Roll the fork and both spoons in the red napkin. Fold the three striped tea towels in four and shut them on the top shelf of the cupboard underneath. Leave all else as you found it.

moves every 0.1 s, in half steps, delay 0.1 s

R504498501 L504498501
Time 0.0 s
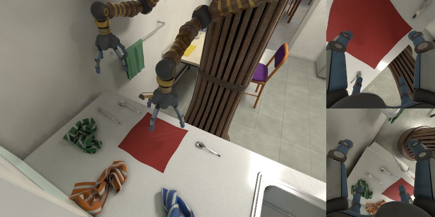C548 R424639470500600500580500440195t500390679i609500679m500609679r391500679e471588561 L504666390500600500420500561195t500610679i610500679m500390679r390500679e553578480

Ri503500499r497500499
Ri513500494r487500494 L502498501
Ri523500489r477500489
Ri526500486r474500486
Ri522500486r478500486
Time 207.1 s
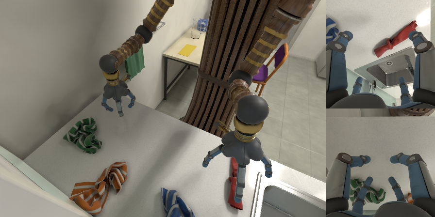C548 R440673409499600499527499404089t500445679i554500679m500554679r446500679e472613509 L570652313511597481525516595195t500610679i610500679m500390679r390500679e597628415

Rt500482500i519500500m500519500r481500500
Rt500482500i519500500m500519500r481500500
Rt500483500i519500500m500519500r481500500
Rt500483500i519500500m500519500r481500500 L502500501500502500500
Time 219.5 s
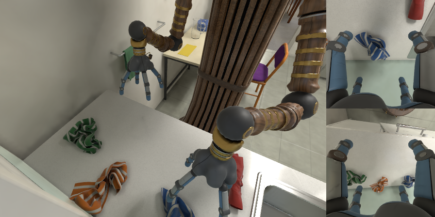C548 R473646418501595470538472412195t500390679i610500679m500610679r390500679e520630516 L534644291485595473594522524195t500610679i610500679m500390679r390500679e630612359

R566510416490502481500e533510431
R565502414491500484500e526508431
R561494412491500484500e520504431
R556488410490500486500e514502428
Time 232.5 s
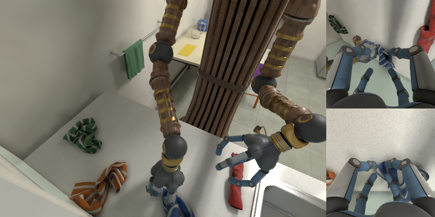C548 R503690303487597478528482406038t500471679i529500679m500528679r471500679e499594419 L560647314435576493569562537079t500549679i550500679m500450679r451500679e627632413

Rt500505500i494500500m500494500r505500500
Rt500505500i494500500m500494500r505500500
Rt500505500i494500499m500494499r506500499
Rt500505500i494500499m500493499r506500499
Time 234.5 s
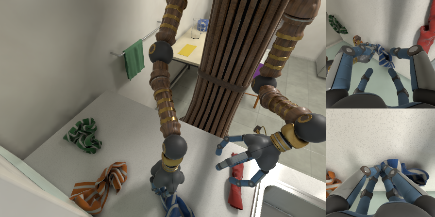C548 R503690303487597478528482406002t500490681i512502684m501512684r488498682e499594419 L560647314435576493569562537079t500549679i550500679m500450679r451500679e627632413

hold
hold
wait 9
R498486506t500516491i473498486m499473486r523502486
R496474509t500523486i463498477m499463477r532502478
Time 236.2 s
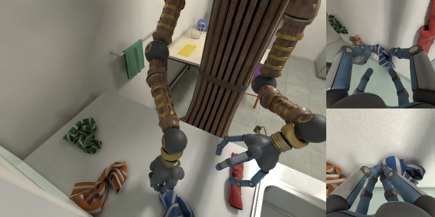C548 R502682305487596477528482406000t500490681i511501684m500509683r488497681e494595423 L560647314435576493569562537079t500549679i550500679m500450679r451500679e627632413

R496470511
R497480507
hold
hold
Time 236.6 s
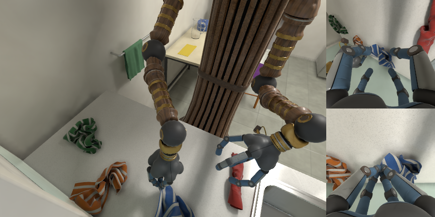C548 R501675307487597477528482406000t500490681i511501684m500509683r488497681e491596425 L560647314435576493569562537079t500549679i550500679m500450679r451500679e627632413

R499496504
R499496504
hold
hold
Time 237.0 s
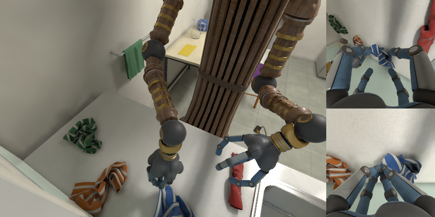C548 R500675307487597478528482406000t500490681i511501684m500509683r488497681e491596425 L560647314435576493569562537079t500549679i550500679m500450679r451500679e627632413

hold
R502474507499496504500
R502450511495490507500
R501434515494484511500
R500426517492480514500
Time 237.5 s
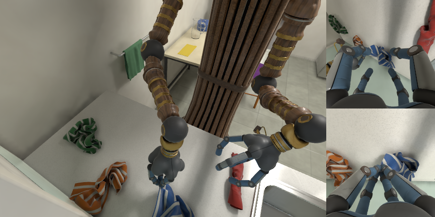C548 R501671307486596476531482407000t500490681i511501684m500509683r488497681e489596427 L560647314435576493569562537079t500549679i550500679m500450679r451500679e627632413

R500416517492478516500e466494517
R500412517494476517500e463488514
R500410517494476517500e465486512
R500412517492478516500m500461475e467486513
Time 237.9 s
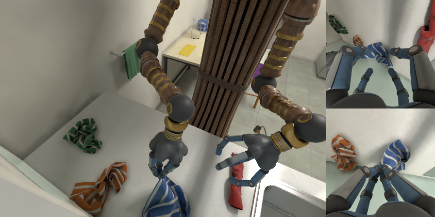C548 R501652310479592467549480415000t500490681i511501684m500509683r488497681e482596432 L560647314435576493569562537079t500549679i550500679m500450679r451500679e628632413

R499410519492478516500e466482511
R498410521494478517500e465480508
R498412523493478519500e465478508
R497412525493478519500
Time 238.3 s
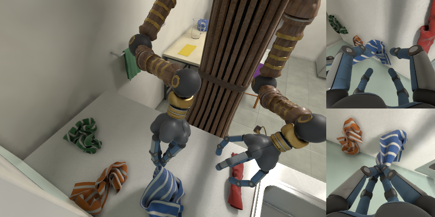C548 R501633313475587457565482426000t500490681i511501684m500509683r488498681e474594436 L560647314435576493569562537079t500549679i550500679m500450679r451500679e628632413

R495412530495480519500
R493412534494484521500
R493412536494484521500
R493412540496484522500e459462506
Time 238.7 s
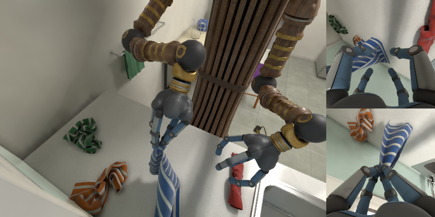C548 R499613319469580448577489438000t500490681i511501684m500508683r488498681e466589438 L560647314435576493569562537079t500549679i550500679m500450679r451500679e628632413

R491412541496484522500e457456505
R491412540496484522500
R491414540496484522500
R491414540496484522500
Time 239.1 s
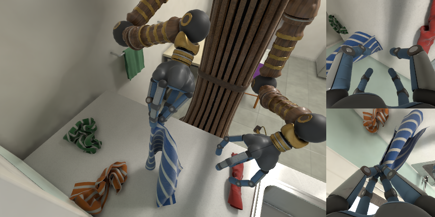C548 R498594327464572441586500448000t500490681i511501684m500509683r489498681e458581440 L560647314435576493569562537079t500549679i550500679m500450679r451500679e628632413

R492414538495484524500
R493418536494484521500
R494428532495486519500
R493438529496488516500e470456510
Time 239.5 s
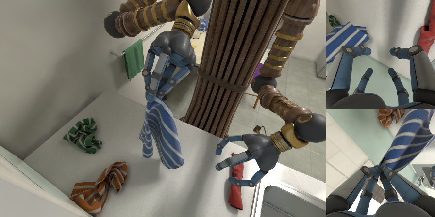C548 R496576334461563433590513459000t500490681i511501684m501509683r489498681e450572443 L560647314435576493569562537079t500549679i550500679m500450679r451500679e628632413

R495450524498490512500
R497462518499494508500
R498480510
R500492504499500502500
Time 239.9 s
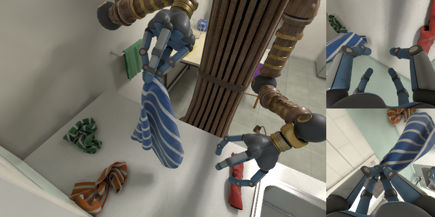C548 R494565339460558429592521465000t500490681i511501684m501509683r489498681e445564444 L560647314435576493569562537079t500549679i550500679m500450679r451500679e628632413

hold
hold
L501498503
hold
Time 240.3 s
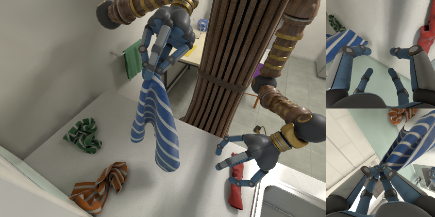C548 R494564339460557429591521466000t500490681i511501684m501509683r489498681e444564444 L560647314435576493569562537079t500549679i550500679m500450679r451500679e628632413

hold
hold
hold
hold
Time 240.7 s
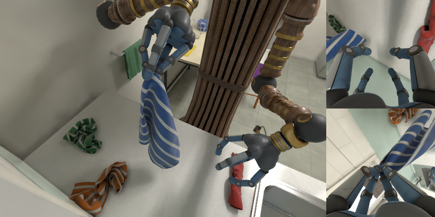C548 R494564339460557429591521465000t500490681i511501684m501509683r489498681e444564444 L560646314435576493569562537079t500549679i550500679m500450679r451500679e628632413

hold
R501498503
hold
hold
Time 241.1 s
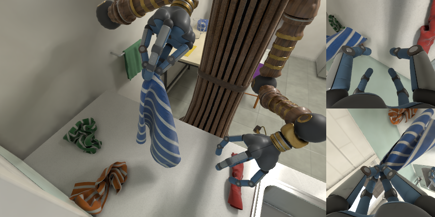C548 R494564339460557429591521465000t500490681i511501684m501509683r489498681e444564444 L560646314435576493569562537079t500549679i550500679m500450679r451500679e628632413

hold
hold
hold
hold
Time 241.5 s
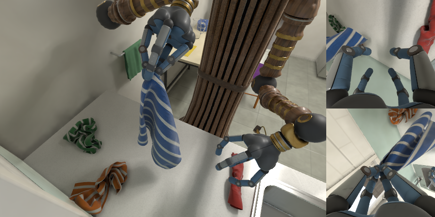C548 R494564339460557429591521465000t500490681i511501684m501509683r489498681e444564444 L560646314435576493569562537079t500549679i550500679m500450679r451500679e628632413

hold
hold
hold
hold
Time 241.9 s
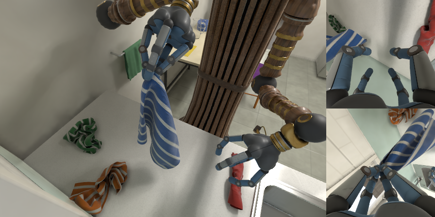C548 R494564339460557429591521465000t500490681i511501684m501509683r489498681e444564444 L560646314435576493569562537079t500549679i550500679m500450679r451500679e628632413

hold
hold
hold
hold
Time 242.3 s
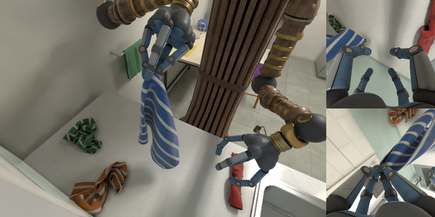C548 R494564339460557429591521465000t500490681i511501684m501509683r489498681e444564444 L560646314435576493569562537079t500549679i550500679m500450679r451500679e628632413

hold
hold
hold
hold
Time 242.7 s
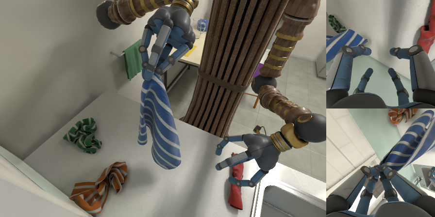C548 R494564339460557429591521465000t500490681i511501684m501509683r489498681e444564444 L560646314435576493569562537079t500549679i550500679m500450679r451500679e628632413

hold
hold
hold
hold
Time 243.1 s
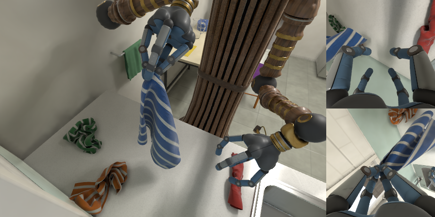C548 R494564339460557429591521465000t500490681i511501684m501509683r489498681e444564444 L560646314435576493569562537079t500549679i550500679m500450679r451500679e628632413

hold
hold
hold
hold
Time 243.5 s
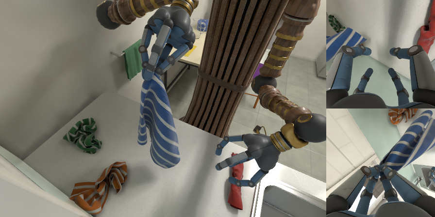C548 R494564339460557429591521465000t500490681i511501684m501509683r489498681e444564444 L560646314435576493569562537079t500549679i550500679m500450679r451500679e628632413

hold
hold
hold
hold
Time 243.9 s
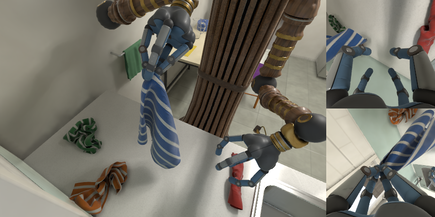C548 R494564339460557429591521465000t500490681i511501684m501509683r489498681e444564444 L560646314435576493569562537079t500549679i550500679m500450679r451500679e628632413

hold
hold
hold
hold
R502496501496504494500 L500498504497502501500t500498500i499500500m500502500r502500500
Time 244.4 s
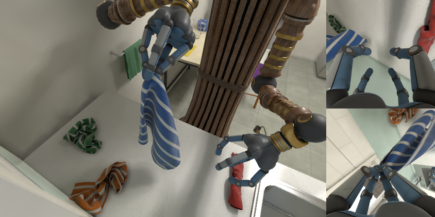C548 R494564339460557429591521465000t500490681i511501684m501509683r489498681e444564444 L560646314435576493569562537079t500549679i550500679m500450679r451500679e628632413

R502494501492508488500 L500498506495504502500t500495500i496500500m500504500r504500500
R503492499487514482500 L498496506492504505500
R503490499485518477500 L498496506489506506500t500499500i499500500m500501500r501500500
R505490498484518475500 L497496507487508506500t500493498i490500497m500511497r510500497
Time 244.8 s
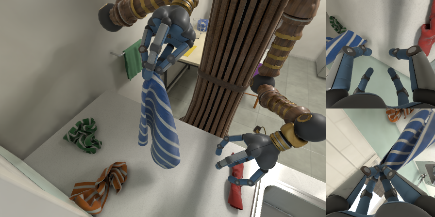C548 R494563339460557428590512459000t500490681i511501684m500509683r489498681e446567444 L560646314434574492569565533072t500545679i547500679m500453679r454500679e626632415

R505490498481520476500 L497496507487506506500t500499500i499500500m500501500r501500500
R503490497481520476500 L498496506487506506500t500495498i493500498m500507498r507500498
R503490497484520475500 L497496507489506506500t500503501i503500502m500496502r497500502e479498516
R503490497484520475500 L497496507489508506500
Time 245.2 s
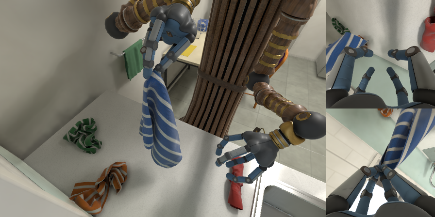C548 R495561338460556427585491447000t500490681i511501684m500509683r489497681e452575442 L559646315430571489567570524064t500542678i542500677m500458677r458500677e622632420

R503488497481520476500 L497498507487508506500
R505490498481520476500 L497498507487506506500
R505490498481520476500 L497496507489506506500r499500500
R503490497482520474500t500526483 L499496508489506506500
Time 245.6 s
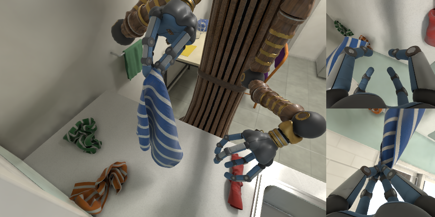C548 R496559336460555426570466437000t500490681i511501684m499509683r489497681e458581440 L558645316426566486565575512069t500544679i544500679m500455679r456500679e616632425

R503490497484518475500e523520491 L499496508489506506500
R503488497483520477500e521516491 L497496507489508506500
R503488497481520476500 L495496507487508506500
R504490495482520474500 L498498506487506506500
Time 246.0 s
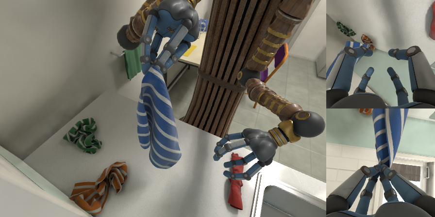C548 R496557335460553425552446434000t500490681i510501684m499509683r489497681e463586438 L557644317422561485561579502069t500544679i544500679m500455679r456500679e614632428

R503490497482520474500 L500496506489506506500
R505490498483520477500 L497496507489508506500
R505490498483520477500 L497498507489508506500
R503490497482520474500 L497498507489506506500
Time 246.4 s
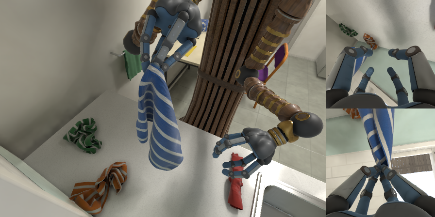C548 R497555333459552425530430435000t500490681i510501684m498509683r489496681e470590436 L557644318419556484558581492069t500544679i544500679m500455679r455500679e612631430

R503490497482520474500 L497496507487506506500
R503488497483518477500 L495494507487506506500
R505488498481518476500e521508491 L497496507489506506500
R506490496482518474500 L497496507489506506500e490498505
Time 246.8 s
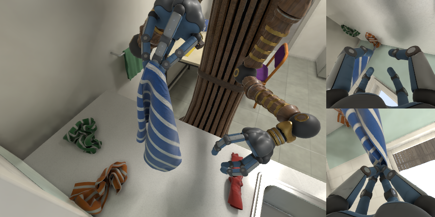C548 R497553332458551425506419442000t500490681i510502684m498509683r489496681e476594434 L556643319415551483553583481069t500544679i544500679m500455679r455500679e610630432

R505490493482518474500i461498474 L495496507487506506500
R505490493482518474500 L495496509486506508500
R507490494482516474500 L495496509488504508500
R507488494482516474500 L493498508488502508500
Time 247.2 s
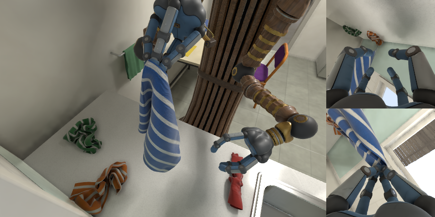C548 R498551330458549424481413454000t500490681i509502683m497509683r489496681e482596432 L554642320412545483548583471069t500544679i544500679m500455679r455500679e607630434

R507488494482518474500 L492498510488502508500
R507490494480518473500 L492496510488504508500
R505490493480516473500 L493494508488504508500
R504488495482516474500 L495496509486502508500
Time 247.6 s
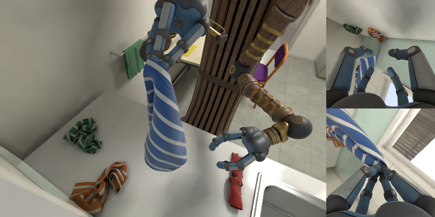C548 R499549328458548423459414469000t500490681i509502683m497509683r489496681e488598429 L552642321409538481542583463069t500544679i544500679m500455679r455500679e605629437

R507488494482516474500 L494496511486502508500
R507490494482516474500 L492496510488504508500
R504490495482518474500e518502492 L493496508488504508500e490498503
R507490494483518472500e516502491 L493498508488502508500
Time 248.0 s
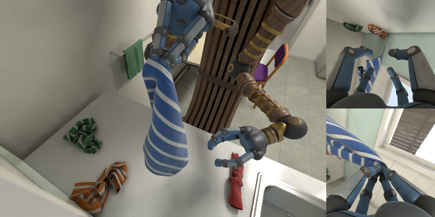C548 R500547326458546422439422486000t500490681i509503683m496509683r489496681e493599427 L551641323407530480536581454069t500544679i544500679m500455679r455500679e603628440

R505490493481516471500 L493496508488502508500
R507490494480516473500 L493496508486504508500
R506488496482518474500 L493496508486504508500
R507488494482518474500 L492496510488504508500
